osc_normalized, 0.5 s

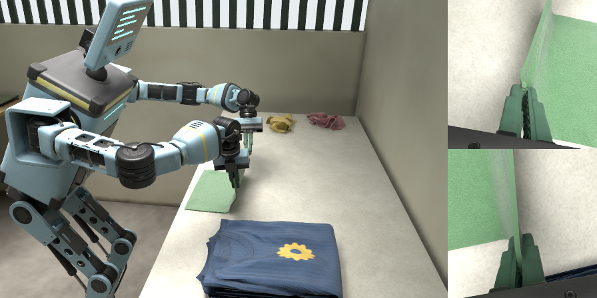R 612 -115 910, 15 13 -98, 99 0 15, 3. L 635 124 932, 7 -66 -75, -99 1 -10, 5. Base. Camera 710 -1223 1540, -11 90 -41, 99 13 0

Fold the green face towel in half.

[-0.096, 0.005, -0.130, -0.005, -0.374, 0.001, 0.99, -0.154, 0.012, -0.138, -0.003, -0.329, -0.005, 1.00, 0.000, 0.000, 0.000]
